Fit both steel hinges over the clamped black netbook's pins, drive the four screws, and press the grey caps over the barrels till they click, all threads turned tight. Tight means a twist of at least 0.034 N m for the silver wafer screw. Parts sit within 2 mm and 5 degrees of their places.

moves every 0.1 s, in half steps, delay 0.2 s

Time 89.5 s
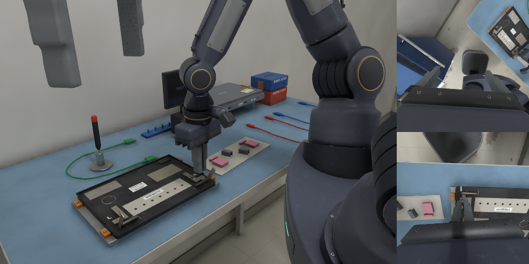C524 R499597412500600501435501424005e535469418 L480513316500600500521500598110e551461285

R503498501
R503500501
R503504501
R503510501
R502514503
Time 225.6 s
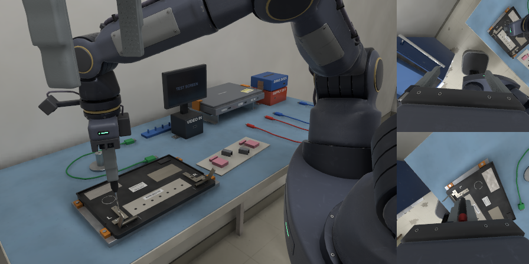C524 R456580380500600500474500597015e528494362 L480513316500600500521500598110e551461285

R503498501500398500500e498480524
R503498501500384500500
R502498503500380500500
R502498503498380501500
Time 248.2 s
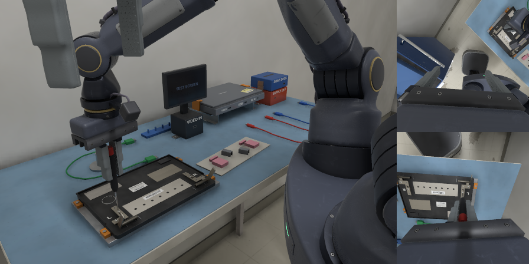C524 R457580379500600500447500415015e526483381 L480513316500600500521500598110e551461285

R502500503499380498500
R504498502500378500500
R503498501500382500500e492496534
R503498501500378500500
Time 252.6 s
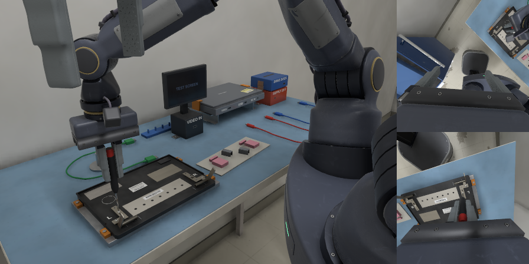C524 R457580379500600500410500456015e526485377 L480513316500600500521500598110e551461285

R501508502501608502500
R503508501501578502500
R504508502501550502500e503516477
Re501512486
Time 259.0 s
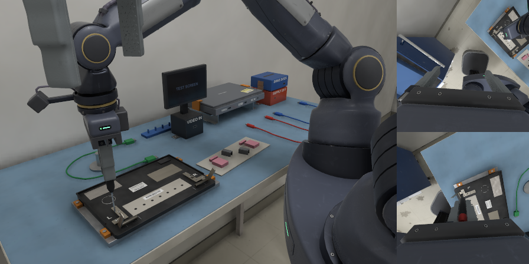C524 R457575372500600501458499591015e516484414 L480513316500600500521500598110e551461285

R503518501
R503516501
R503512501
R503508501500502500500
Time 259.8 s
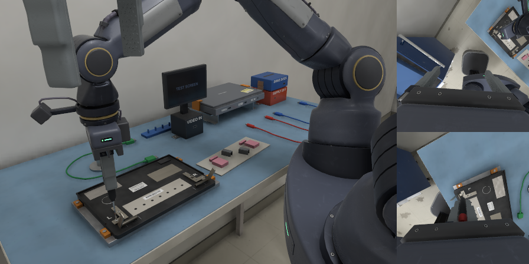C524 R457580372499600501460499592015e514486413 L480513316500600500521500598110e551461285

R503504501500614500500
R504504500500622500500
R503504501500622500500e512490461
R503504501500622500500
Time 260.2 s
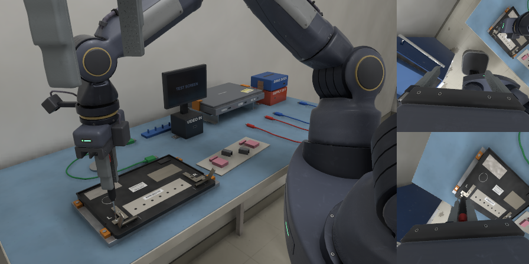C524 R457580372500600500524500597015e516484409 L480513316500600500521500598110e551461285

R503504501500624500500
R504504500500622500500
R504504500498624501500
R502504499498622501500e512500456
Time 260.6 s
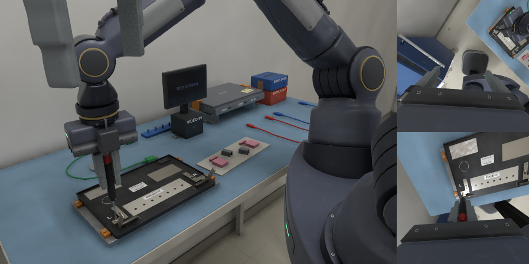C524 R457580372500600500590500544015e519482401 L480513316500600500521500598110e551461285

R502504499500622500500
R502504499500622500500
R502504499498622501500
R503504501498622501500
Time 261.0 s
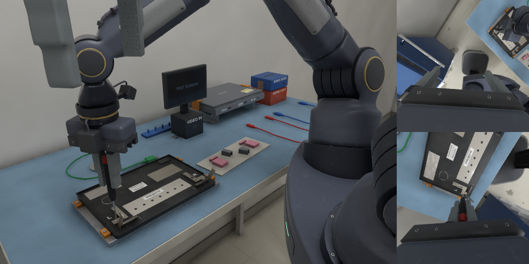C524 R457580372500600501591500459015e521481393 L480513316500600500521500598110e551461285

R502504499498624501500e512508452
R502504499501622502500
R502504499501622502500
R503504501499624503500
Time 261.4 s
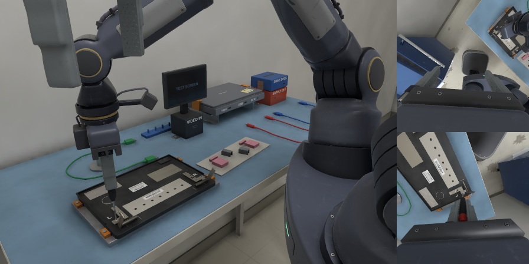C524 R457580372500600500526500403015e524482385 L480513316500600500521500598110e551461285

R503504501498622501500
R503504501498620501500
R503504501500622500500e508522454
R503504501500624500500
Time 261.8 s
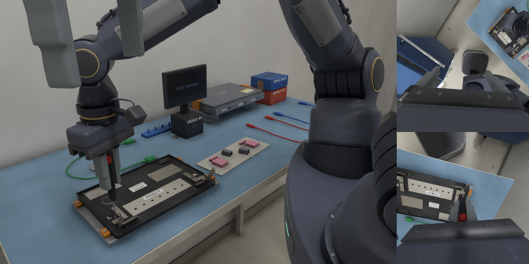C524 R457580372500600500443500418015e526484377 L480513316500600500521500598110e551461285

R503504501500622500500
R503504501500624500500
R503504501501624502500
R503504501500622500500e507534459
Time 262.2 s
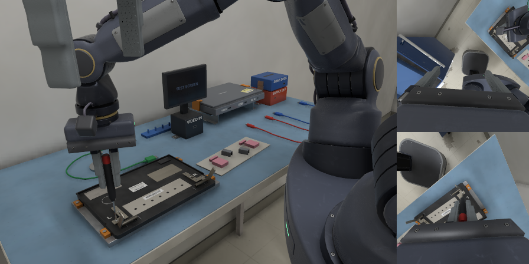C524 R457580372500600500400500492015e528488369 L480513316500600500521500598110e551461285

R503504501500622500500
R503504501500618500500
R504504500500606500500
R504504500500578500500
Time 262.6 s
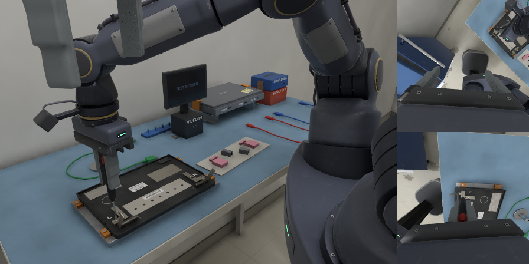C524 R457580372500600500430500572015e530494361 L480513316500600500521500598110e551461285

R503504501500544500500
R503504501500522500500
hold
hold
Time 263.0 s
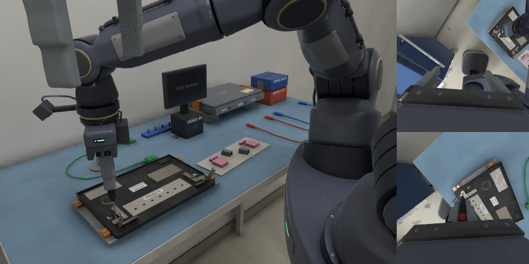C524 R457580372500600500480500598015e530497358 L480513316500600500521500598110e551461285

R503500501
R503496501500498500500
R503494501500484500500
R503494501500464500500
R503496501500430500500e497488511
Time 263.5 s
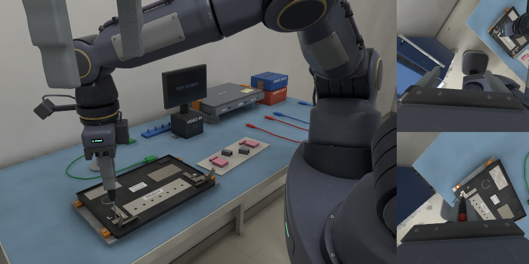C524 R457580372500600500483500598015e531497358 L480514316500600500521500598110e551461285

R503496501500400500500
R503498501500382500500
R501498502500380500500
R501498502500378500500e493478532
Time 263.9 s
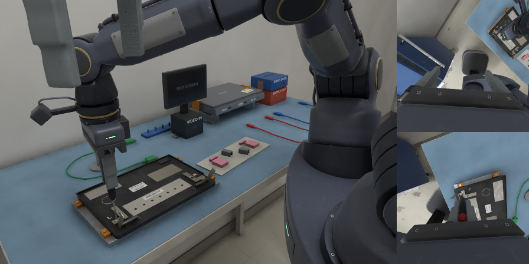C524 R457579372500600500440500580015e530494360 L480513316500600500521500598110e551461285

R503498501500378500500
R503498501500376500500
R503498501500376500500
R502498503500376500500e490484535
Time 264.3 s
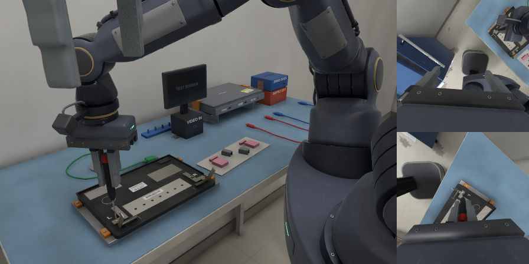C524 R457579372500600500400500505015e529489367 L480513316500600500521500598110e551461285

R504498502500376500500
R503498501500380500500
R503498501500380500500
R501498502500380500500
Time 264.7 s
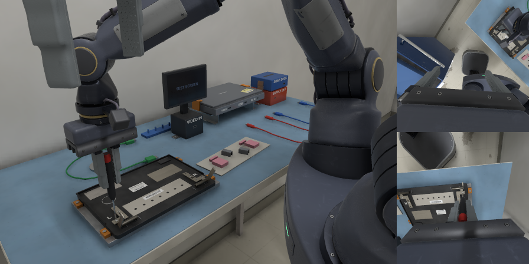C524 R457579372500600500434500425015e527484375 L480513316500600500521500598110e551461285

R501498502500378500500
R503498501500378500500e488494535
R503498501500378500500
R504498502501378502500
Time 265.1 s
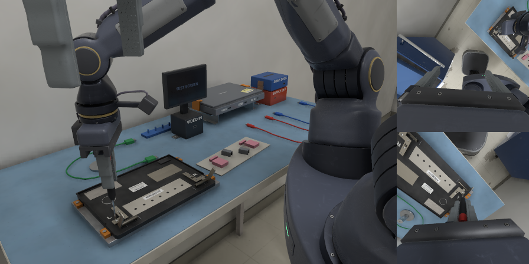C524 R457579372500600500515500401015e524482384 L480513316500600500521500598110e551461285

R502498503501380502500
R503500501500380500500
R503498501502378499500
R503498501500378500500e488506532
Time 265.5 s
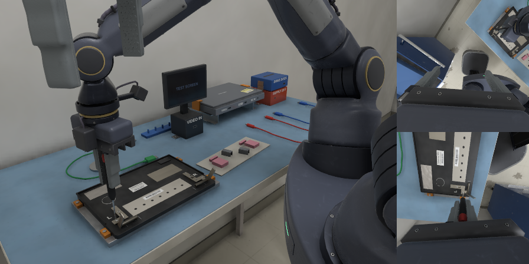C524 R457579372499600500587501450015e522481393 L480513316500600500521500598110e551461285

R503498501500378500500
R503500501500378500500
R501498502500378500500
R502498503500376500500
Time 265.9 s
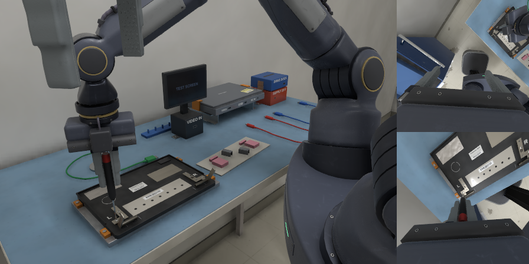C524 R457579372500600500594500535015e520482400 L480513316500600500521500598110e551461285

R504498502500378500500
R503500501500378500500e487510530
R503500501500382500500
R503500501500408500500
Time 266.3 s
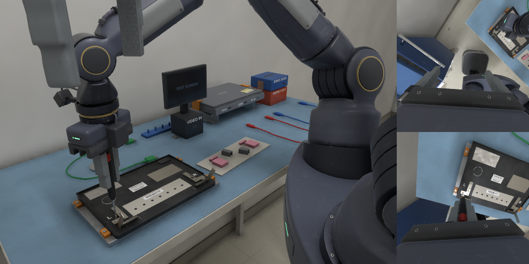C524 R457579372500600500532500595015e517484408 L480513316500600500521500598110e551461285

R503500501500436500500
R503502501500468500500
R503506501500494500500
R503504501500528500500
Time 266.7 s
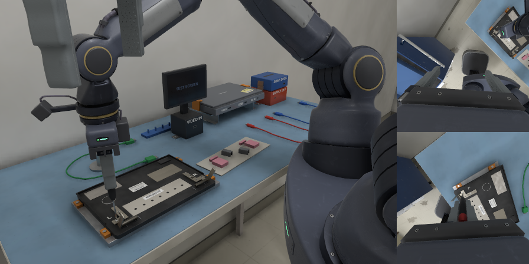C524 R457579372500600500465499594015e515486413 L480513316500600500521500598110e551461285

R503502501500558500500
R503502501498590501500
R503502501498612501500
R503502501500622500500e512490461
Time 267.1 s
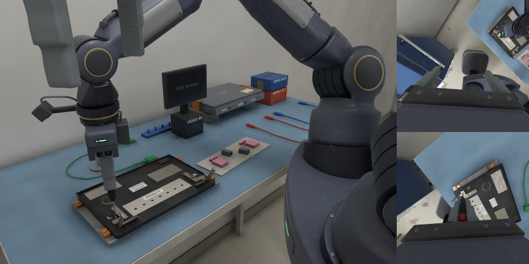C524 R457580372499600500479499598015e515485412 L480513316500600500521500598110e551461285

R503502501499624498500
R503502501500624500500
R504502500500624500500
R503502498500624500500e512494456
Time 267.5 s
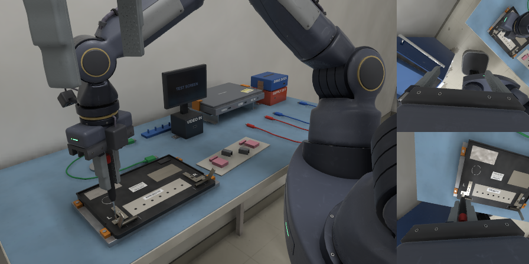C524 R457580372500600500559500581015e517483405 L480513316500600500521500598110e551461285

R502502499500626500500
R502502499500626500500
R503502501498624501500
R503502501498624501500e514502455
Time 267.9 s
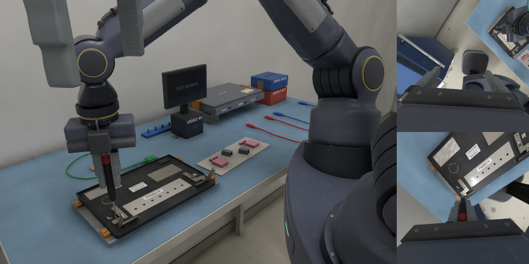C524 R457580372500600501600500506015e520481397 L480513316500600500521500598110e551461285

R502502499498624501500
R502502499500624500500
R502502499501624502500
R502502499499626503500
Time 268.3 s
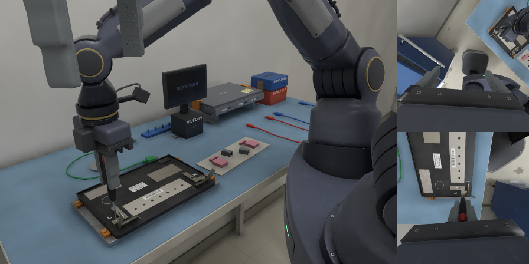C524 R457580372500600500567500426015e523482389 L480513316500600500521500598110e551461285

R503502501498624501500
R503502501498626501500e511514455
R502502499500626500500
R502504499501626502500
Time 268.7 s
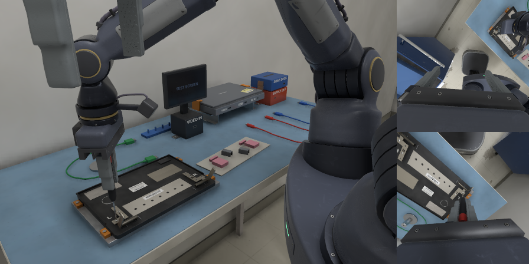C524 R457580372500600500486500401015e525483381 L480513316500600500521500598110e551461285

R503504501500626500500
R503504501498624501500
R503502501500624500500e509526456
R503504501501624502500
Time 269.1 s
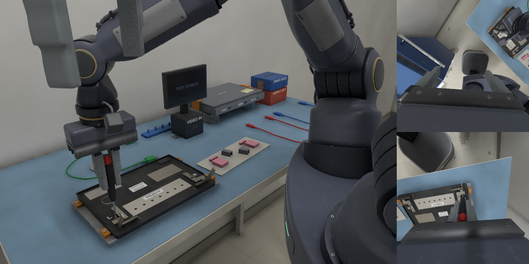C524 R457580372500600500414500449015e527486372 L480513316500600500521500598110e551461285

R503504501501626502500
R503504501500624500500
R503504501500626500500
R503504501500620500500e505534465
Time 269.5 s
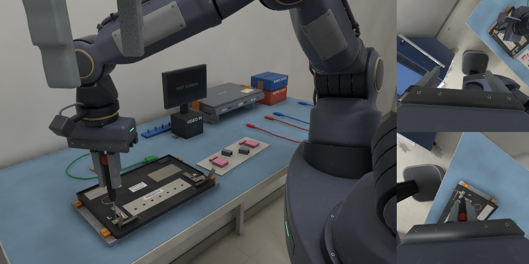C524 R457580372500600500406500534015e529491364 L480513316500600500521500598110e551461285

R503504501500610500500
R503504501500580500500
R503504501500546500500
R503504501500522500500
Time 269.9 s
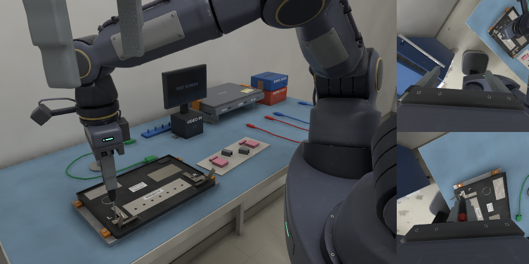C524 R457580372500600500463500593015e530496358 L480513316500600500521500598110e551461285

hold
hold
R503498501
R503494501500498500500
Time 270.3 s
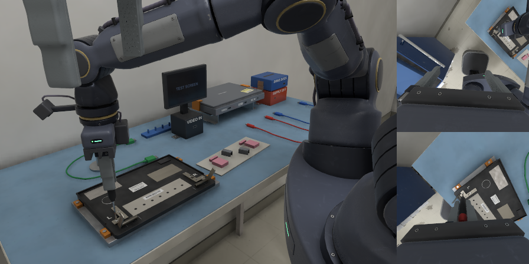C524 R457580372500600500483500599015e530498357 L480513316500600500521500598110e551461285

R504494500500482500500
R503494501498460501500
R503496501500428500500
R503498501500400500500e497482518
R501498502500384500500
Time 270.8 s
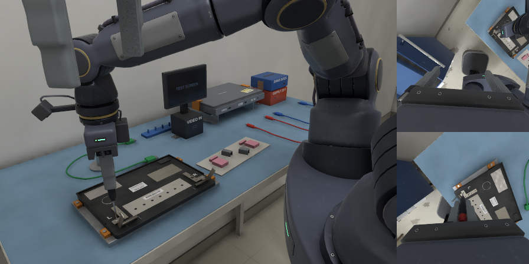C524 R457579372500600500470500595015e531496358 L480513316500600500521500598110e551461285

R502498503500380500500
R501498502500378500500
R503498501500378500500
R503498501500378500500e493480532
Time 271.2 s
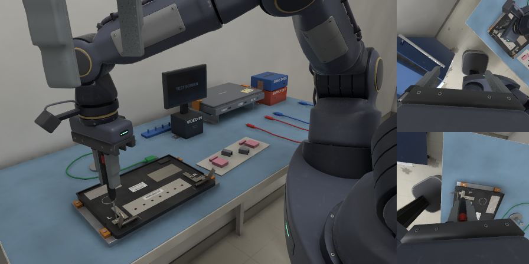C524 R457579372500600500411500546015e530491363 L480513316500600500521500598110e551461285

R503498501500378500500
R503498501500376500500
R504498502500378500500
R502498503500378500500e490486538
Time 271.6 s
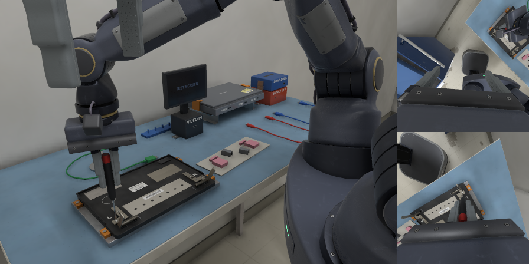C524 R457579372500600500408500460015e528487371 L480513316500600500521500598110e551461285

R501498502500380500500
R503498501500378500500
R503498501500376500500
R503500501500376500500e487494537
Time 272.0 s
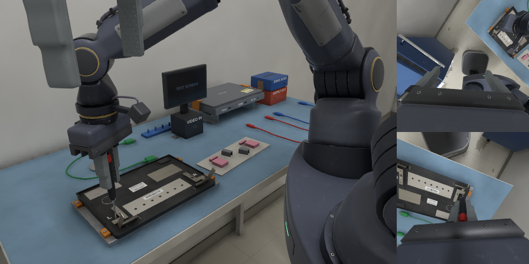C524 R457579372500600500472500404015e526483379 L480513316500600500521500598110e551461285

R501498502500378500500
R503498501500380500500
R503498501500378500500
R504498502500380500500
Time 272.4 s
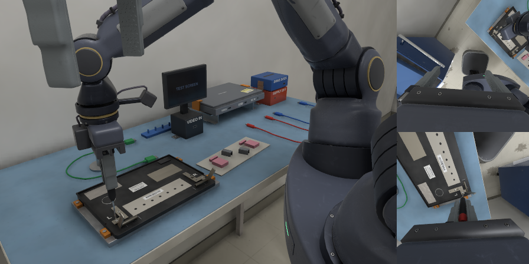C524 R457579372500600500557500418015e523481388 L480513316500600500521500598110e551461285

R502498503500378500500e488502535
R503498501500378500500
R503500501501378502500
R501498502501376502500
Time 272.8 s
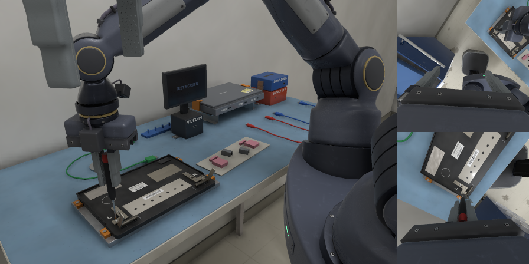C524 R457579372500600500600500493015e521481396 L480513316500600500521500598110e551461285

R501498502500378500500
R503498501500378500500
R504498502500378500500e488512532
R503498501500380500500
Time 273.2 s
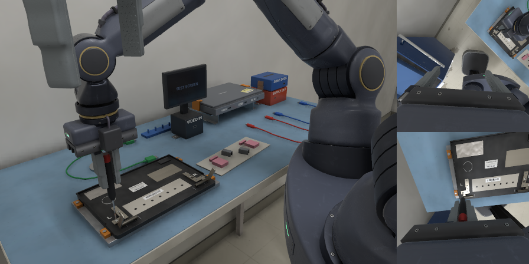C524 R457579372500600500569500573015e518482404 L480513316500600500521500598110e551461285

R503498501500384500500
R503500501500408500500
R503502501500438500500
R503504501500468500500
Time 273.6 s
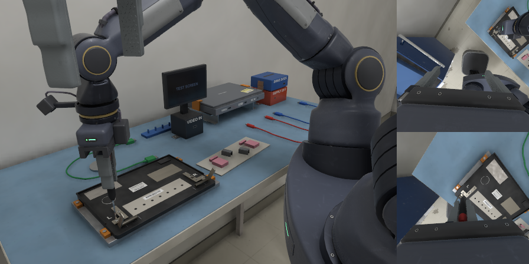C524 R457579372500600500489500599015e515485411 L480513316500600500521500598110e551461285

R503506501500496500500
R503504501500530500500
R503502501500560500500
R503502501498590501500e507490473
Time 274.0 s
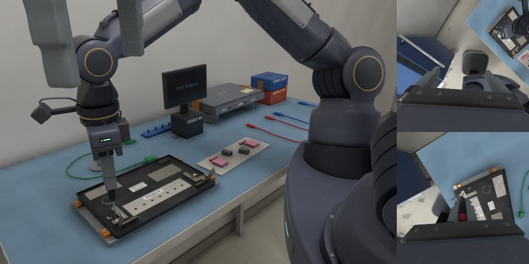C524 R457580372500600500462500593015e514486413 L480513316500600500521500598110e551461285

R503502501498612501500
R503502501500622500500
R503502501500626500500
R503502501500624500500
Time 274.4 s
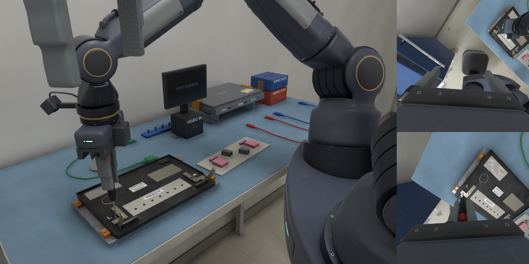C524 R457580372499600500519500598015e516484409 L480513316500600500521500598110e551461285

R503502501498626501500e512492456
R503502501498626501500
R503502498500624500500
R502502499500626500500
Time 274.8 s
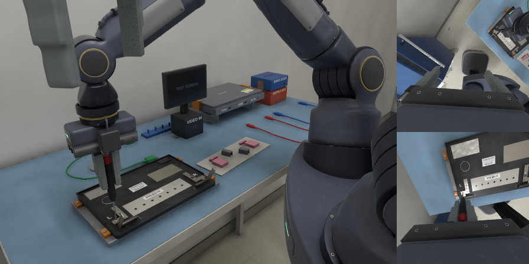C524 R457580372500600500588500547015e519482401 L480513316500600500521500598110e551461285

R502502499500626500500
R503502501498626501500e514502455
R503502501498622501500
R502502499500624500500
